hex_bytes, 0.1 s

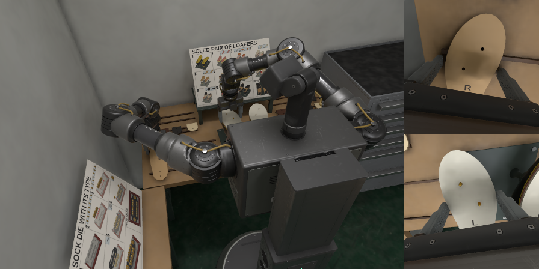R 72 901 1036, 0 100 0, 96 0 28, 90. L -297 1038 965, 0 100 0, 100 0 6, 104. Base. Camera 1057, -5 70 72, 100 7 0

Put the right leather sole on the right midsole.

8008008008008008004587FD8008068008008006BC800800800
